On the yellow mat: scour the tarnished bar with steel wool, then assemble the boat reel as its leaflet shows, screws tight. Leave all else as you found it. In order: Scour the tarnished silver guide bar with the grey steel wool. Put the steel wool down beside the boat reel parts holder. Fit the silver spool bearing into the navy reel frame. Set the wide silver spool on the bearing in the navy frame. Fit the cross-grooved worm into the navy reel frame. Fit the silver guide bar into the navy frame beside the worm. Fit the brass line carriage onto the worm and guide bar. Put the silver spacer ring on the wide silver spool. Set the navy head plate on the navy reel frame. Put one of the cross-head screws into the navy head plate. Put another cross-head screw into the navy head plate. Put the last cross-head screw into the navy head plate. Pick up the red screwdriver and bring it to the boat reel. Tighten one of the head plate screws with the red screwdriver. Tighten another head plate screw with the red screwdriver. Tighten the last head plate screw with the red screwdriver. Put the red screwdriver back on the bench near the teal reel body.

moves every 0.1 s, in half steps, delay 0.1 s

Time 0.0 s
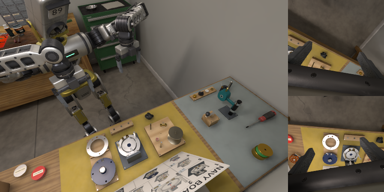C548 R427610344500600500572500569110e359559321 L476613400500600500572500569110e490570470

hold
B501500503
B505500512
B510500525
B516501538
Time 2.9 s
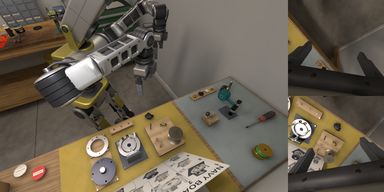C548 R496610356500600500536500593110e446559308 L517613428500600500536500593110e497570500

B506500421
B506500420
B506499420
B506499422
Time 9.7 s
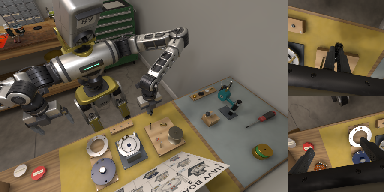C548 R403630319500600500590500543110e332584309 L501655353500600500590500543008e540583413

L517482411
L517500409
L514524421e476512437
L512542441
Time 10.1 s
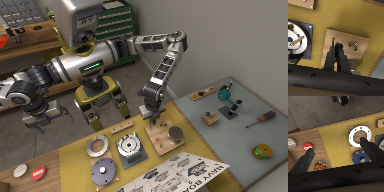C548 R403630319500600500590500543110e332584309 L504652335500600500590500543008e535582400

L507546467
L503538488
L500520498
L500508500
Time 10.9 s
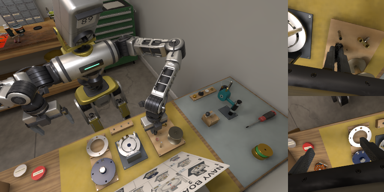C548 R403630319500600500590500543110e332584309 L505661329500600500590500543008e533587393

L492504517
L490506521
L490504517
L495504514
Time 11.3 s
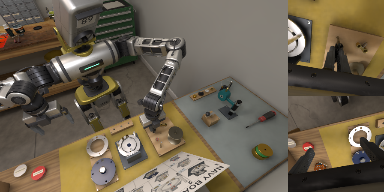C548 R403630319500600500590500543110e332584309 L504661333500600500590500543008e534587395

L497512506
L500522502
L500532500
L500530500
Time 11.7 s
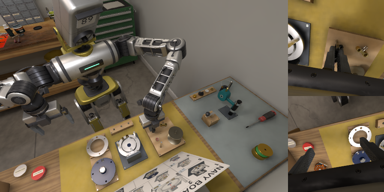C548 R403630319500600500590500543110e332584309 L503665334500600500590500543008e534588395

L498506500
L498478500
L498464502e499478506
L500468502e499478506
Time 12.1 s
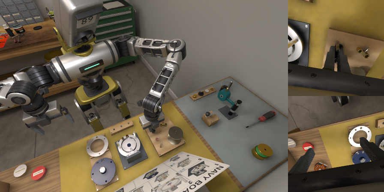C548 R403630319500600500590500543110e332584309 L503664334500600500590500543008e534589395

L500494502
L500520498
L500536498
L500532498
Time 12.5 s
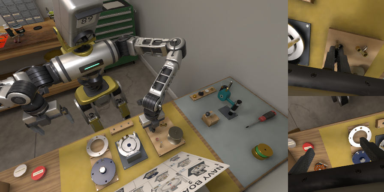C548 R403630319500600500590500543110e332584309 L503664334500600500590500543008e534587395

L500508500
L500480502
L500464502
L498466502
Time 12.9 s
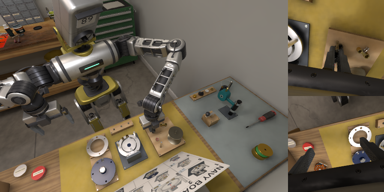C548 R403630319500600500590500543110e332584309 L503664334500600500590500543008e534588395

L498492502
L500520500
L502538498e499512494
L500534498
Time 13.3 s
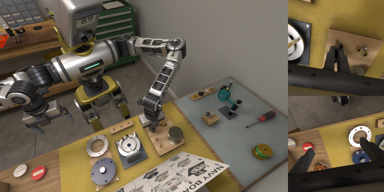C548 R403630319500600500590500543110e332584309 L503664334500600500590500543008e534588395

L498506500
L500478502
L500464502
L498468502
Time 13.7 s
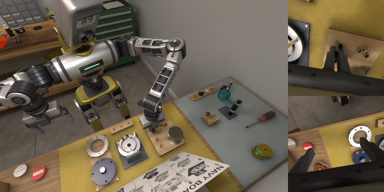C548 R403630319500600500590500543110e332584309 L503664334500600500590500543008e534588395

L498492500
L500520498
L502538498
L500534498
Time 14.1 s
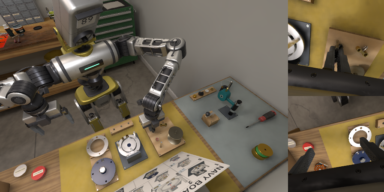C548 R403630319500600500590500543110e332584309 L503664334500600500590500543008e534587395

L500506500
L500478502
L498464502e499478506
L498466502e499478506
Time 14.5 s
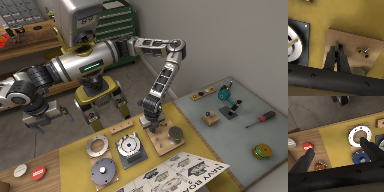C548 R403630319500600500590500543110e332584309 L503664334500600500590500543008e534589395

L500492502e498490500
L500522500e499510494
L500538498
L500534498
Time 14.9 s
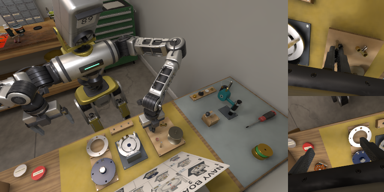C548 R403630319500600500590500543110e332584309 L503665334500600500590500543008e534587395

L500506500
L500478502
L500464502
L498466502
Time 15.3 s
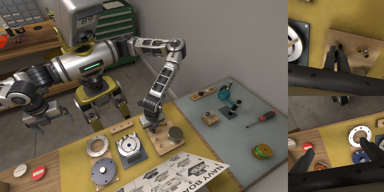C548 R403630319500600500590500543110e332584309 L503664334500600500590500543008e534588395

L498478500
L500490500
hold
hold
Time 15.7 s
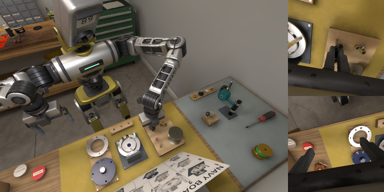C548 R403630319500600500590500543110e332584309 L503660334500600500590500543008e534586396

L503494494
L505486488
L503472490
L498462504
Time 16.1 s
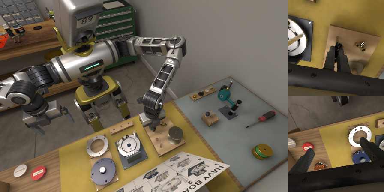C548 R403630319500600500590500543110e332584309 L504658332500600500590500543008e534586396

L485464533e506474525
L474482558e511478535
L472512559e513494531
L479538544
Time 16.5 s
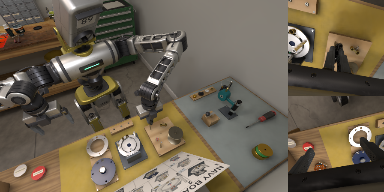C548 R403630319500600500590500543110e332584309 L500653340500600500590500543008e535581400

L493544513
L505536486
L510522477
L510512481
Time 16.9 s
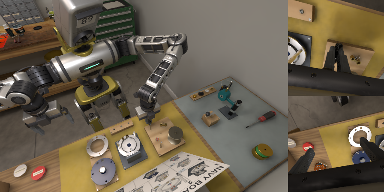C548 R403630319500600500590500543110e332584309 L499661342500600500590500543008e536584401

L505514490
L500520496
L500530500
L500530500
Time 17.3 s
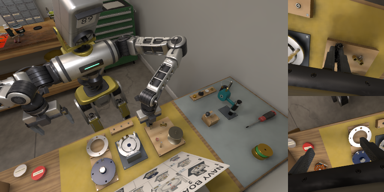C548 R403630319500600500590500543110e332584309 L500664340500600500590500543008e536587399

L502508498
L502480498
L502464496
L500466496e498478504
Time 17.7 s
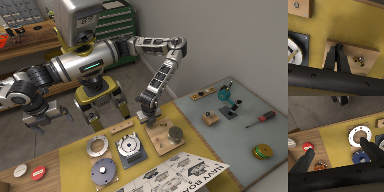C548 R403630319500600500590500543110e332584309 L500665340500600500590500543008e536588399

L500490498
L500518500
L500534502
L500532500
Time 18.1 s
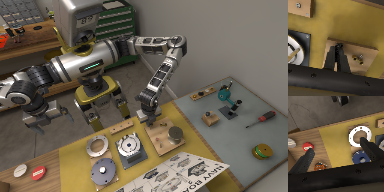C548 R403630319500600500590500543110e332584309 L500664340500600500590500543008e536586399

L500508500
L500480498
L500464496
L502466496
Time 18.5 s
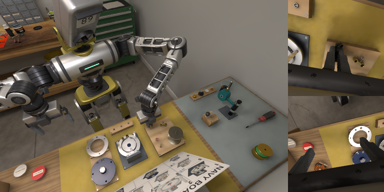C548 R403630319500600500590500543110e332584309 L500665340500600500590500543008e536588398

L500490498
L500518500
L500536502e499510494
L500534502
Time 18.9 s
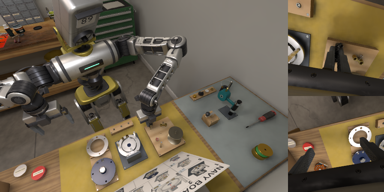C548 R403630319500600500590500543110e332584309 L500664340500600500590500543008e536587399

L500506500
L500478496
L502464496
L502466498
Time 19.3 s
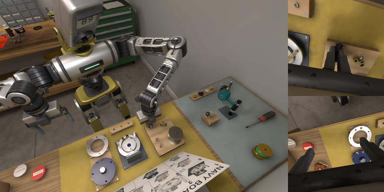C548 R403630319500600500590500543110e332584309 L500664340500600500590500543008e535587398

L500492500
L500520500
L500536500
L500532500
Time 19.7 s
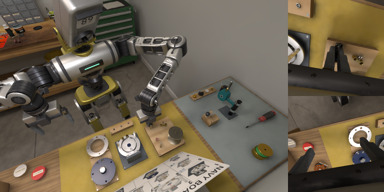C548 R403630319500600500590500543110e332584309 L500665340500600500590500543008e536587399

L500506500
L500478498
L502464496
L502466498e498478504
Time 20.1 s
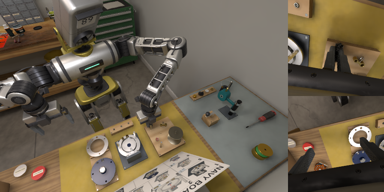C548 R403630319500600500590500543110e332584309 L500664340500600500590500543008e536588399

L500492498
L500520500
L500538502
L500532500
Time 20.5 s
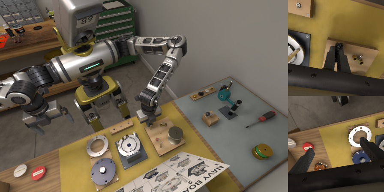C548 R403630319500600500590500543110e332584309 L500664340500600500590500543008e536586399

L500506500
L500478498
L500464496
L502466496
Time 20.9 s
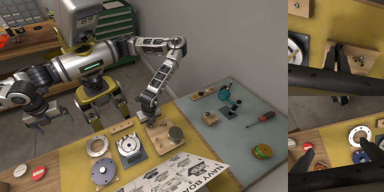C548 R403630319500600500590500543110e332584309 L500664340500600500590500543008e536587398

L502492498
L500520500
L500536502
L500532502e499510494
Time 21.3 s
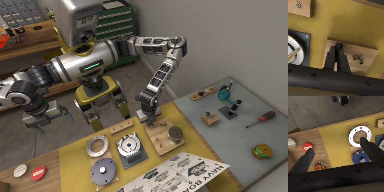C548 R403630319500600500590500543110e332584309 L500665340500600500590500543008e536587399

L500506500
L500478496
L500464496
L500464498
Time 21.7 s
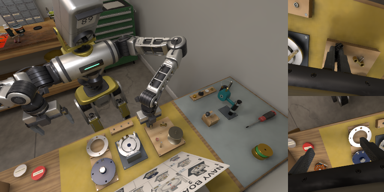C548 R403630319500600500590500543110e332584309 L500664340500600500590500543008e536587398

L500478504
L497490508
L492498515
L488500521
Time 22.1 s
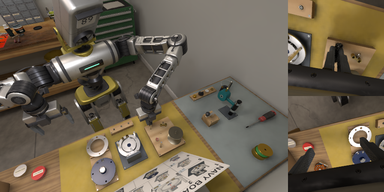C548 R403630319500600500590500543110e332584309 L500660341500600500590500543008e536585400

L490500521
L492500515
hold
hold
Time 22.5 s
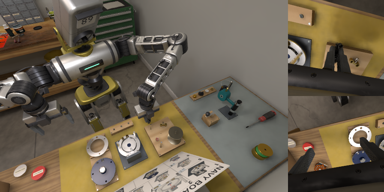C548 R403630319500600500590500543110e332584309 L498660345500600500590500543008e537585402

hold
L502502496
L505502490
L508504483
L510506479
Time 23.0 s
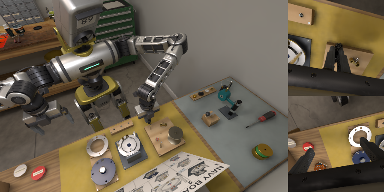C548 R403630319500600500590500543110e332584309 L498661344500600500590500543008e536585401

L510506481
L507504487e495494491
L503510492e498498496
L500520498e500508496
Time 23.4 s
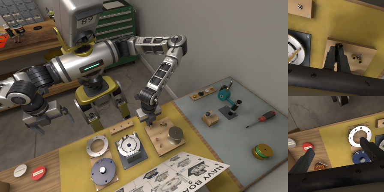C548 R403630319500600500590500543110e332584309 L500662340500600500590500543008e536585399

L500532500e501516494
L500532500
L500506500
L500478498
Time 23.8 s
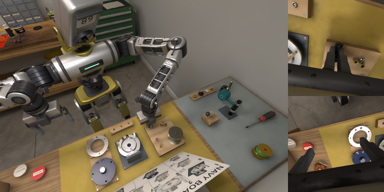C548 R403630319500600500590500543110e332584309 L500667340500600500590500543008e536588398

L502464496
L502466496
L500492498
L500518500
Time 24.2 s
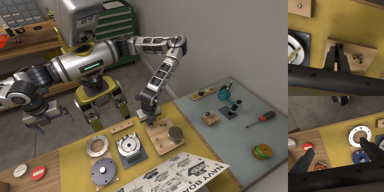C548 R403630319500600500590500543110e332584309 L500662340500600500590500543008e536586399

L500534502
L500532500
L500508500
L500480498
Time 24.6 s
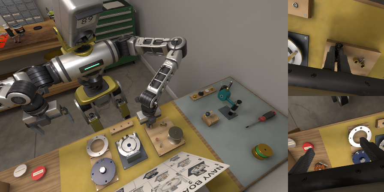C548 R403630319500600500590500543110e332584309 L500667340500600500590500543008e536588398

L500464496e498478504
L502466496e498478504
L502492498e500492502
L500520500
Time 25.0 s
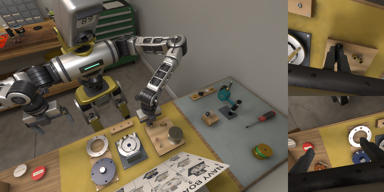C548 R403630319500600500590500543110e332584309 L500662340500600500590500543008e535585399

L500536502
L500532502
L500506500
L500478496
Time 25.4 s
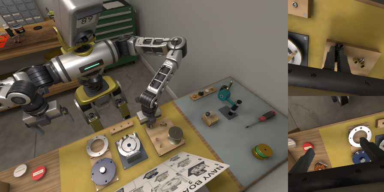C548 R403630319500600500590500543110e332584309 L500667340500600500590500543008e536588398

L500464496
L500464498
L500476504
L497490508
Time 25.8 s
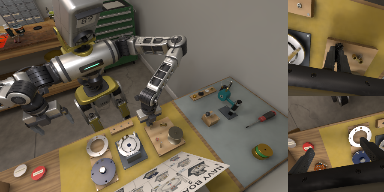C548 R403630319500600500590500543110e332584309 L500662340500600500590500543008e536586399

L492498515
L490500521
L490500521
L492500515
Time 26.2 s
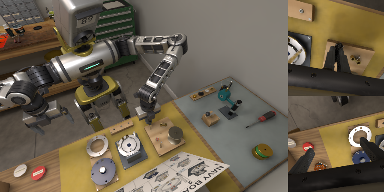C548 R403630319500600500590500543110e332584309 L499660343500600500590500543008e536585401

hold
hold
hold
L500490500e498488502
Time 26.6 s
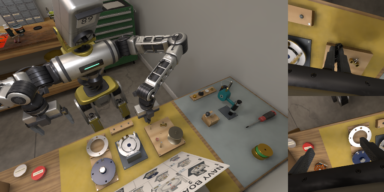C548 R403630319500600500590500543110e332584309 L498660345500600500590500543008e537585402

L500478504
L502462520
L504460539
L507486553
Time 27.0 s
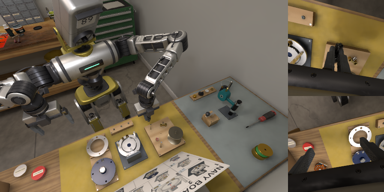C548 R403630319500600500590500543110e332584309 L498656347500600500590500543008e537582404

L508522559
L508558545
L505578529
L501580514e505532492
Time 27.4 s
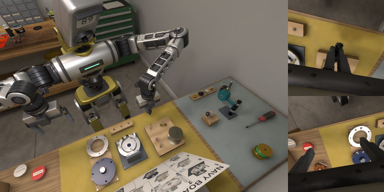C548 R403630319500600500590500543110e332584309 L500659357500600500590500543008e540584413

L500568504e503524488
L500544500
L500524500
hold
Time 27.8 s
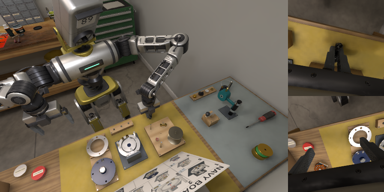C548 R403630319500600500590500543110e332584309 L500673359500600500590500543008e541590411

L500502500
hold
hold
L500500500500500500540
L500500500500500500540
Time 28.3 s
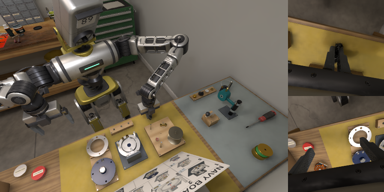C548 R403630319500600500590500543110e332584309 L500674359500600500590500543008e541591411

L500500500500500500540
L500500500500500500522
hold
hold
